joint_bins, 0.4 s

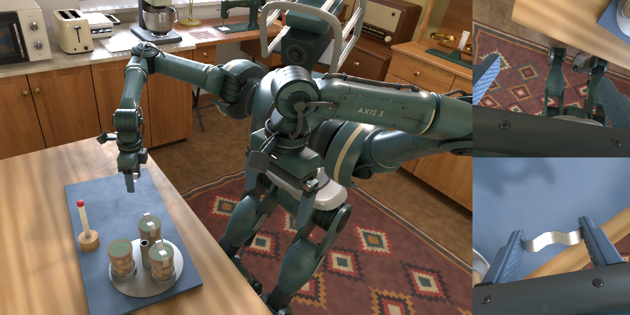R joints 107 62 -115 116 -87 78 96, 402 -276 94, 0 0 -100, -70 -71 0, 63. L joints -24 139 50 96 135 -97 40, 398 242 385, 0 0 -100, 0 -100 0, 110. Torso joints 339. Base. Camera 798 526 818, -58 -57 -58, -73 68 7

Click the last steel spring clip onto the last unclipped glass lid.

122 66 147 80 149 135 108 120 128 128 128 128 128 128 128 255 128 128 128 128
